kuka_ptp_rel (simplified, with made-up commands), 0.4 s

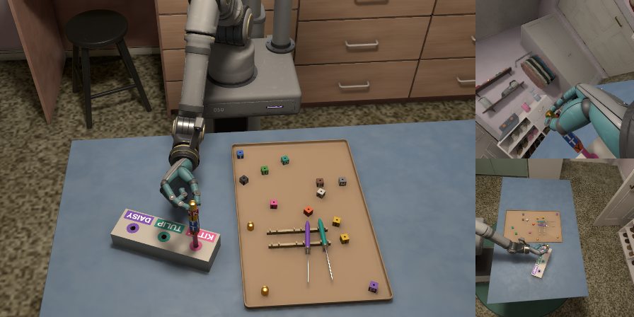R joints 19 35 2 107 -14 -52 96, 652 -119 1016, 87 50 -4, 50 -87 1, 3, tips 11 29 103, 13 52 105, 5 37 57. Torso joints 515. Base. Camera 1356 -87 1852, -70 6 -71, 8 100 0

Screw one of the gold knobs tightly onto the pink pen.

PTP_REL {A1 -14.96, A2 8.82, A3 2.96, A4 -15.84, A5 58.89, A6 -17.41, A7 -35.69}
GRIP(0.0)
SET_middle({middle_x 0.0, middle_y 0.1, middle_z -1.6})
